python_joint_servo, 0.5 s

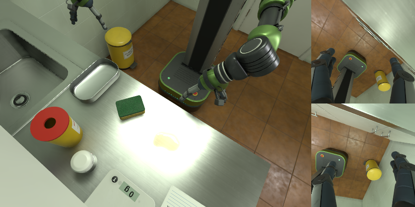R joints 26 29 55 28 -111 45, 563 -398 944, 5 -2 -100, 38 -92 4, 126, tips 0 -75 146, 12 74 147, -12 74 147. L joints 7 16 74 37 -73 111, 603 220 942, 0 0 -100, 56 -83 0, 126, tips 0 75 146, 12 -73 147, -12 -73 147. Torso joints 813. Camera 943 226 1467, -38 -23 -90, -58 82 3
right.servo_j([0.448, 0.500, 0.967, 0.484, -1.929, 0.781])
right.gripper.move(0.126)
right.move_thumb(0.000, -0.075, 0.146)
right.move_index(0.012, 0.074, 0.147)
right.move_middle(-0.012, 0.074, 0.147)
left.servo_j([0.120, 0.282, 1.288, 0.642, -1.267, 1.946])
left.gripper.move(0.126)
left.move_thumb(0.000, 0.075, 0.146)
left.move_index(0.012, -0.073, 0.147)
left.move_middle(-0.012, -0.073, 0.147)
torso.move(0.813)

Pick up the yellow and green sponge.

right.servo_j([0.447, 0.502, 0.964, 0.484, -1.929, 0.781])
left.servo_j([0.084, 0.305, 1.316, 0.716, -1.342, 1.740])
left.gripper.move(0.098)
left.move_thumb(0.000, 0.052, 0.147)
left.move_index(0.012, -0.054, 0.148)
left.move_middle(-0.012, -0.054, 0.148)
